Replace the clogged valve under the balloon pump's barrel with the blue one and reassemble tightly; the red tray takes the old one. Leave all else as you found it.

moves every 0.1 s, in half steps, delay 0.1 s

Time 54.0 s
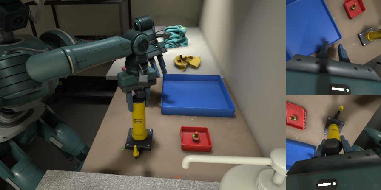C531 R492599394500600500410500456045e431546350 L517596450532589467428500431032e470588525

R500500500498470500540
R500502500500434500536
R500500500500402500500
R500500500500388500500
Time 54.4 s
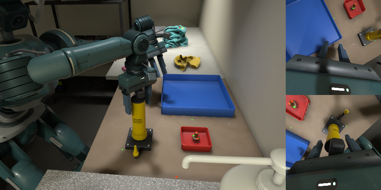C531 R492599394500600500433500426078e432547350 L517596450532589467428500431032e470588525

R500500500500384500500
R500500500500384500500
R500500502500384500500e504506502
R500500502500384502500
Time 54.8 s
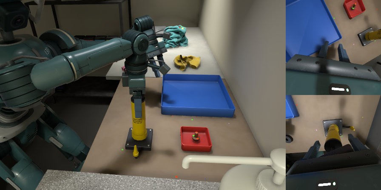C531 R492599394500600500514500401091e433551349 L517596450532589467428500431032e470588525

R500500500500382500500
R500500500500384500500
R500500500500384500460
R500500500500384500460
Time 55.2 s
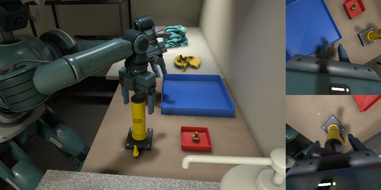C531 R492599394500600499586500449091e434553349 L516596450532589467428500431032e470588525

R500500500500386502460
R500500500500402502460
R500502500500428500460
R500500500500472500460
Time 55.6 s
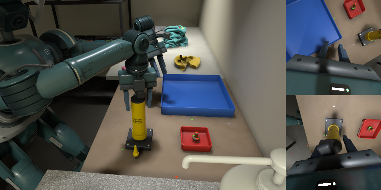C531 R493599394499600500597501524055e434555349 L517596450532589467428500431032e470588525

R500500500500522500460
R500500500500570500490
R500500500500602500490
R500500500500614498490e496482502
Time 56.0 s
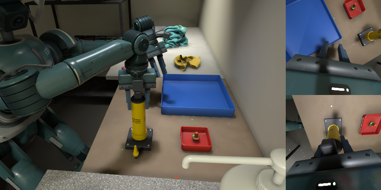C531 R492599394499600500600501496046e434555348 L517596450532589467428500431032e470588525

R502500500500616498500
R502500500498616498500
R500500500498616498500
R500500500498616498500
